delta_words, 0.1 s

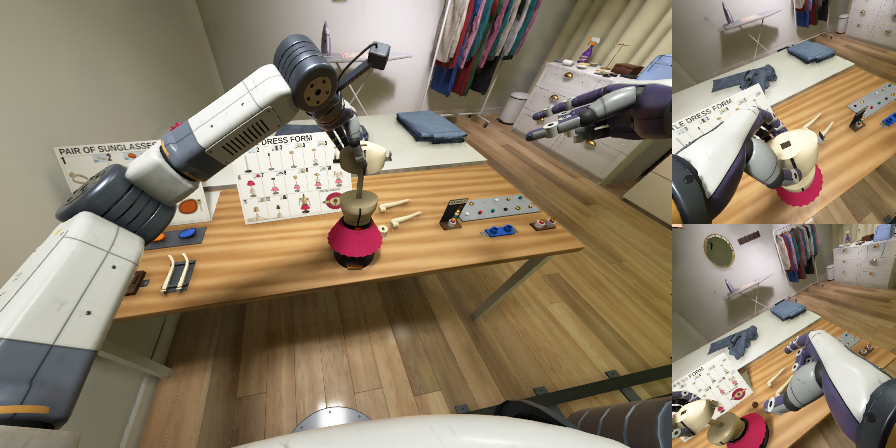R 340 151 380, -66 57 49, 60 0 80, 57, tips 15 -2 125, 15 96 126, 6 44 74, -10 40 66, -21 39 60. L 57 251 466, 43 90 -3, -2 -2 -100, 58, tips 15 -7 124, 20 -80 125, 4 -81 125, -13 -77 121, -28 -76 109. Base. Head -8 46. Camera 613, 0 72 70, 100 0 0

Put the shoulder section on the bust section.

R right 0 open 1m500500500r500500500l500500500 L down 3 cw 1 close 15t501470496i500517497m500510498r500503499l500500500 B500500500
